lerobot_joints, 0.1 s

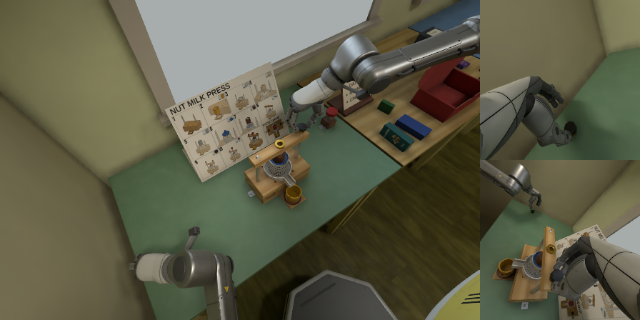R joints 71 52 -80 113 74 -42 9, 604 -52 242, 0 0 -100, 35 94 0, 21, tips 15 29 134, 26 67 135, 6 67 135, -11 47 60. L joints -7 30 -12 107 -22 -77 87, 494 509 68, 23 15 -96, -43 -87 -24, 59, tips 12 -13 134, 26 -88 136, 7 -89 136, -11 -43 71. Torso joints 888. Base. Camera 238 307 789, 53 -20 -83, -46 -89 -7
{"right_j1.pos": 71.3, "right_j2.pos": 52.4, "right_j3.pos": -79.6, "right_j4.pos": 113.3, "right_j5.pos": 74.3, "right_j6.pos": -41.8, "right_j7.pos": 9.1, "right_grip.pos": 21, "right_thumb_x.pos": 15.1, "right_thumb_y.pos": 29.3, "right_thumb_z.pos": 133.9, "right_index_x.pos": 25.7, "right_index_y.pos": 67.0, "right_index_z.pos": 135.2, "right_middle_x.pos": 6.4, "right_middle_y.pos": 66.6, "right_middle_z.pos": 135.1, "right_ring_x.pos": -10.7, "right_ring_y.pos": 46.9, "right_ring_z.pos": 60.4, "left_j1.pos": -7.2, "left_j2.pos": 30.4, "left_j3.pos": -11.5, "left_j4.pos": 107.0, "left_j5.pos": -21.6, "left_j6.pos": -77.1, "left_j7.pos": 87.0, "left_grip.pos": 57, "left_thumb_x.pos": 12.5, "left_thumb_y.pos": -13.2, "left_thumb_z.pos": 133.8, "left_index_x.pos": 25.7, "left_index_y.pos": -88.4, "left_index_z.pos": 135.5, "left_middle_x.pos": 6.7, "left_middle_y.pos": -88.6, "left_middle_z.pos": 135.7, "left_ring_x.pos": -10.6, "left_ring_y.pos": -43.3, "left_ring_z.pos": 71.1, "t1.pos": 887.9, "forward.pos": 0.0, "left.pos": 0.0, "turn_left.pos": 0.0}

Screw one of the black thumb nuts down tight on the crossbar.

{"right_j1.pos": 71.3, "right_j2.pos": 52.3, "right_j3.pos": -79.6, "right_j4.pos": 113.3, "right_j5.pos": 74.2, "right_j6.pos": -41.7, "right_j7.pos": 9.1, "right_grip.pos": 6, "right_thumb_x.pos": 13.1, "right_thumb_y.pos": 51.5, "right_thumb_z.pos": 127.6, "right_index_x.pos": 23.9, "right_index_y.pos": 56.7, "right_index_z.pos": 132.0, "right_middle_x.pos": 6.7, "right_middle_y.pos": 57.0, "right_middle_z.pos": 130.4, "right_ring_x.pos": -10.7, "right_ring_y.pos": 46.2, "right_ring_z.pos": 60.7, "left_j1.pos": -7.2, "left_j2.pos": 30.4, "left_j3.pos": -11.5, "left_j4.pos": 107.0, "left_j5.pos": -21.6, "left_j6.pos": -77.1, "left_j7.pos": 87.0, "left_grip.pos": 57, "left_thumb_x.pos": 12.2, "left_thumb_y.pos": -13.8, "left_thumb_z.pos": 133.8, "left_index_x.pos": 25.7, "left_index_y.pos": -88.6, "left_index_z.pos": 135.5, "left_middle_x.pos": 6.7, "left_middle_y.pos": -88.7, "left_middle_z.pos": 135.7, "left_ring_x.pos": -10.6, "left_ring_y.pos": -43.3, "left_ring_z.pos": 71.2, "t1.pos": 887.9, "forward.pos": -0.1, "left.pos": 0.1, "turn_left.pos": 0.0}
